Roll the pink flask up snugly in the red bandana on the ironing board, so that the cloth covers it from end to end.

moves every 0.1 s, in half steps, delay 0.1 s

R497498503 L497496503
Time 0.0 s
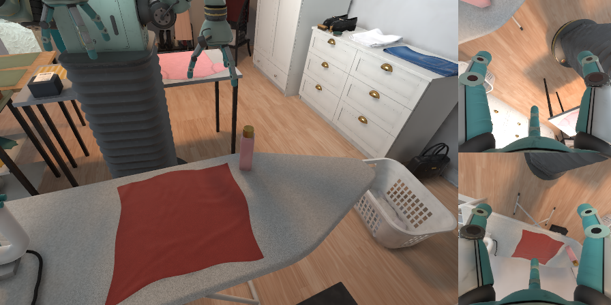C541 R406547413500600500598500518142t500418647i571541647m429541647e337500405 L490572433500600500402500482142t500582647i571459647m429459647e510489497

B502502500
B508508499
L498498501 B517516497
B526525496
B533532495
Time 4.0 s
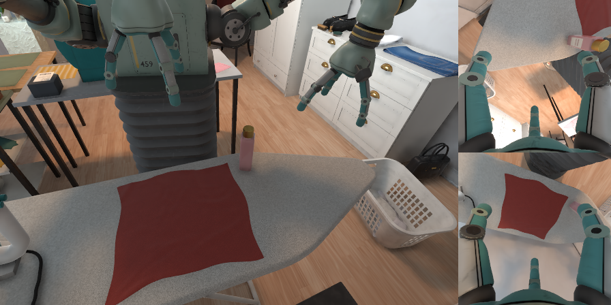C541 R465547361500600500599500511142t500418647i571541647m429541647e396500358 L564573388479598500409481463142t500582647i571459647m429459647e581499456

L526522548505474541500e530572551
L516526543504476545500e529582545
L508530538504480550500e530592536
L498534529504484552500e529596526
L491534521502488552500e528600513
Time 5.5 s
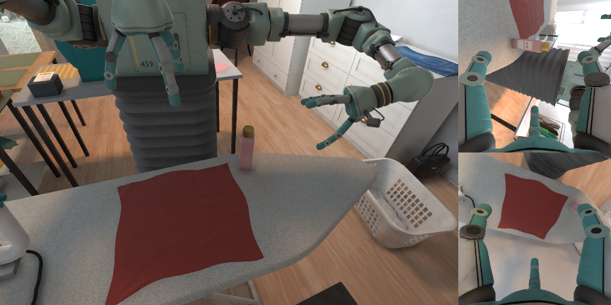C541 R465547361500600500599500511142t500418647i571541647m429541647e395500358 L556584390408539501466422448142t500582647i571459647m429459647e592543457

L472482464499512526500e499524434
L475480462498510522500e499514434
L478474463499510520500e497506435
L482474468499508515500e497502439
L484476474500508513500e495500451
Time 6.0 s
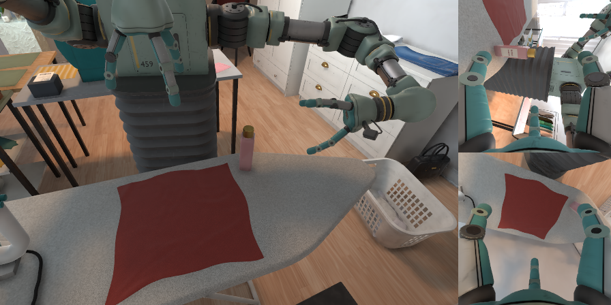C541 R465547361500600500599500511142t500418647i571541647m429541647e395500359 L551580382403522509476416451142t500582647i571459647m429459647e592548443

L485480478499506509500e495496459
L489482483500504506500
L491486488500504504500
L493488494
L495492498
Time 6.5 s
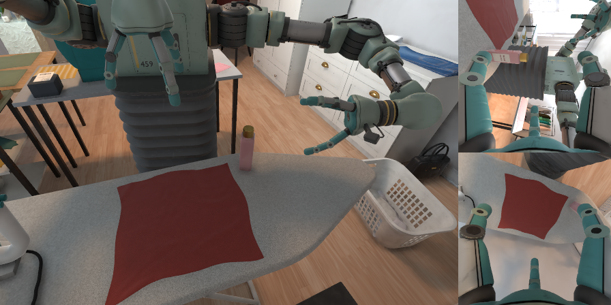C541 R465547361500600500599500511142t500418647i571541647m429541647e395500359 L549577378402518512479415452142t500582647i571459647m429459647e592547438

hold
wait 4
L495496504
L493494505
hold
hold
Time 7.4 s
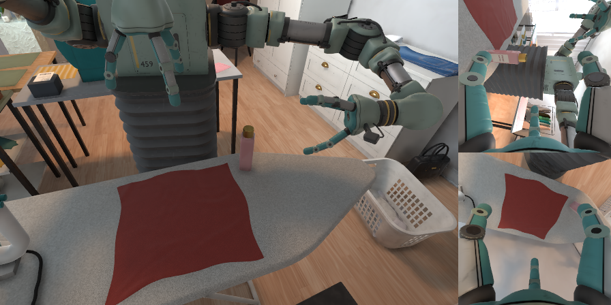C541 R465547361500600500599500511142t500418647i571541647m429541647e395500359 L548576378402517512479415452142t500582647i571459647m429459647e592547438

hold
R496500501t500501500i499500500m501500500 L496498501t500499500i499500500m501500500
R492508501500492500500t500509500i492496500m508496500 L493504503t500491500i492505500m508505500
R485518501500484500500t500512500i490494500m510494500 L488514502t500488500i490506500m510506500
R475534503500472500500t500511500i491494500m509494500 L482522504t500489500i490506500m510506500
R467548502500462500500t500507499i491495499m509495499 L478526504t500492500i491505500m509505500
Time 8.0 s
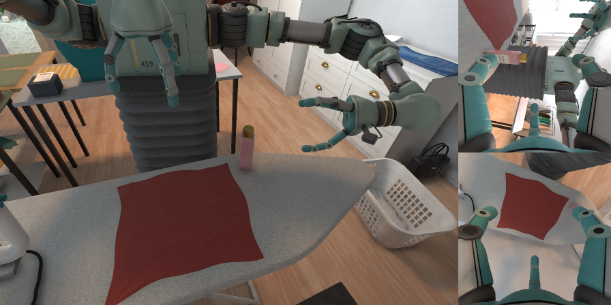C541 R464549361500600500599500516127t500429647i562536647m438536647e395500358 L548578378402518512479415452127t500572647i562464647m438464647e591547438

R460558502500454500500t500506500i491495500m509495500 L476528505t500494500i490506500m510505500
R458562501500450500500t500505500i491495500m509495500 L476530505500498500500t500495500i490505500m510505500
R458562501500450500500t500506500i490494500m510494500 L479532506t500495500i491505500m509506500
R460562502500450500500t500507500i490494500m510494500 L479532506t500493500i491505500m509505500
R460562502500450500500t500508500i490494500m510494500 L479532506t500492500i496502500m504502500
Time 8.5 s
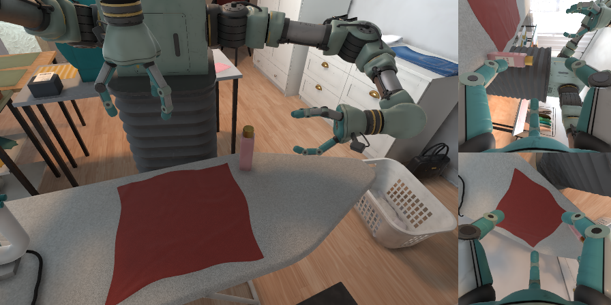C541 R456562361500600500588500548095t500440647i546527647m454527647e386508355 L543585378402517511479415452096t500560647i547473647m453473647e591549437

R460562502500450500500t500508500i490494500m510494500 L476530505t500492500i497502500m503502500
R458562501500450500500t500508500i490494500m510494500 L478530504t500499500i499501500m501501500
R458564501500450500500t500508500i490494500m510494500 L476530505t500497500i489506499m511506499
R458564501500450500500t500509500i489494500m511494500 L479530506t500499500i499501500m501501500
R458562501500450500500t500512500i491495500m509495500 L477530506t500496500
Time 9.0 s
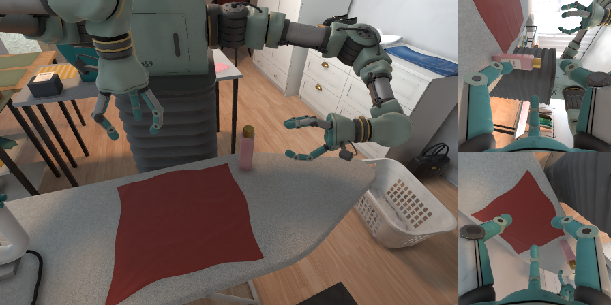C541 R449573361500600500569500573067t500451647i533519647m467519647e380514353 L540591379402517511479415452081t500554647i540477647m460477647e591551437

R458562503500450500500t500512500i495497500m505497500 L479530506t500497500
R460562502500450500500t500512500i497498500m503498500 L478532504
R460562502500450500500t500503500i495497499m505497499 L478532504e496508482
R460562500500450500500t500509497i485491494m515491494 L476532505498498501500e496508484
R460562500499450498500t500503499i498499499m502499499 L476530505
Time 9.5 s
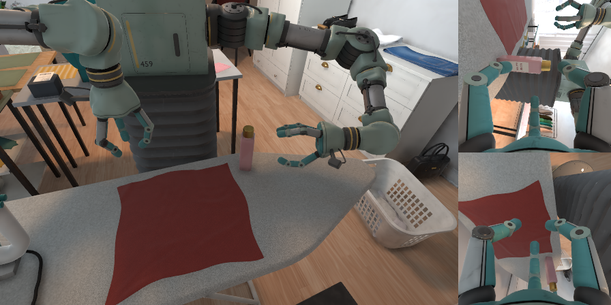C541 R442586360500600500540500592043t500466647i524514646m476514646e373521353 L536598379402517511479415452084t500551647i543475647m457475647e591553435

R458564503500450500500t500511497i492495496m508495496 L478530504
R462564501500450500500t500501502i508505503m492505503 L479530506
R465564502500450500500t500499502 L479530506
R470564500500450500500 L479530506
R473566502500450500500 L482524504
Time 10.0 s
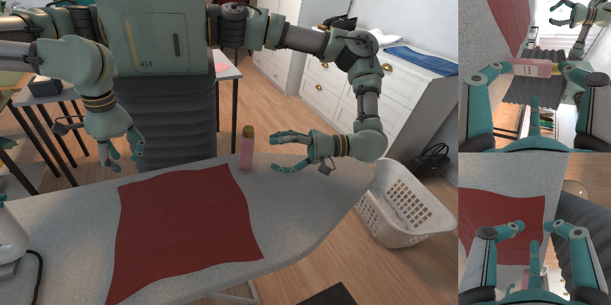C541 R434600360500600500504500600040t500471647i524514646m476514646e365529353 L532605380402517511480414452084t500551647i543475647m457475647e590555433

R481568501500450500500 L486516503
R488568502500452500500
R494560502500458500500
R496546501499468498500
R498528501499480498500
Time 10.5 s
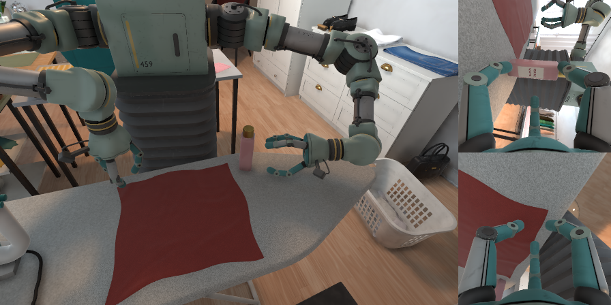C541 R432613360500600500473500596042t500471647i525515647m475515647e365536353 L530607380402517510480414452084t500551647i543475647m457475647e590556432

hold
R497504503500496500500
hold
hold
R499498503
hold
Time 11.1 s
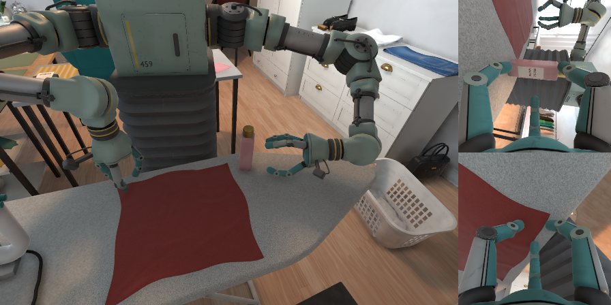C541 R432615360500600500469500595042t500471647i525515647m475515647e365537352 L530607380402517510480414452084t500551647i543475647m457475647e590556432

hold
R497494503
hold
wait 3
L488500502
L475500503
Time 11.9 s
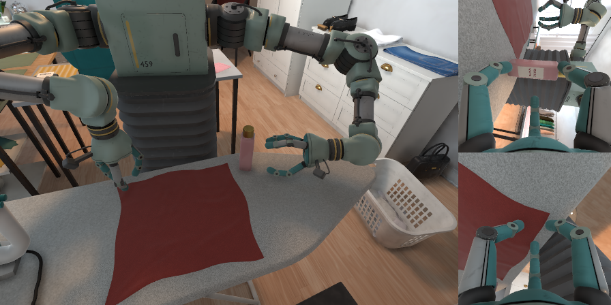C541 R432615360500600500469500595042t500471647i525515647m475515647e365537352 L530607380402517510480414452084t500551647i543475647m457475647e590556432

L457504505500502500500
L443504506
L435508509
L433508510t500496500i496502500m504502500
L441506509t500488500i490506500m510506500
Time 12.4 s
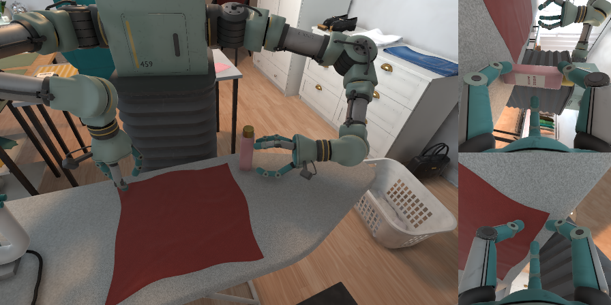C541 R432615360500600500469500595042t500471647i525515647m475515647e365536353 L520609381402517511480414452082t500550647i542476647m458476647e589557431

L453504507t500488500i490506500m510506500
L470502505t500488500i489506500m511506500
Lt500497499i497502499m503502499
L493498503t500494498i493504498m508504498
Lt500491497i489506496m512506496
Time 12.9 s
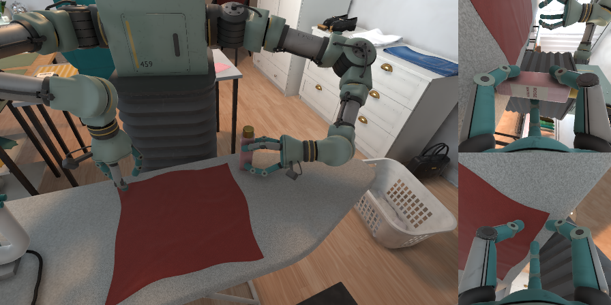C541 R432615360500600500469500595042t500471647i525515647m475515647e365536352 L514610382402517511480414452056t500536647i531482646m468482647e589558430

Lt500490497i487507496m514508496
hold
Lt500492498i490504497m514509495
L499494503i491503498
L499486503
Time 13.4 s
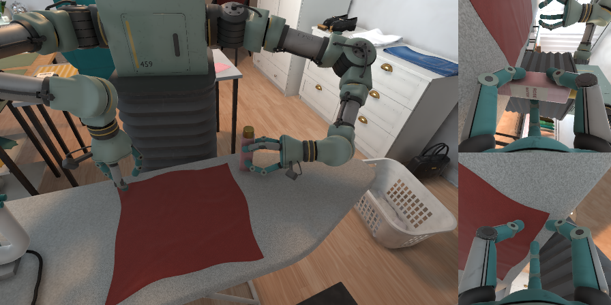C541 R432615360500600500469500595042t500471647i525515647m475515647e365537352 L514610382402517511480414452044t500530645i524489644m471483646e589558430

L497474503m514509496
L496464501
L496460501m513511495
L499468503
L499480503
